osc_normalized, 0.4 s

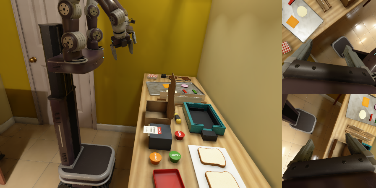R 330 -139 386, 8 43 -90, 82 48 30, 94. L 322 245 400, 31 -31 -90, -73 -68 -2, 94. Base. Camera 483 -1156 606, -3 91 -42, 100 6 6

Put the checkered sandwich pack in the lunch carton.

[-0.001, 0.002, 0.000, 0.000, 0.000, 0.000, -1.00, -0.001, 0.002, 0.000, 0.000, 0.000, 0.000, -1.00, 0.110, 0.534, 0.016]
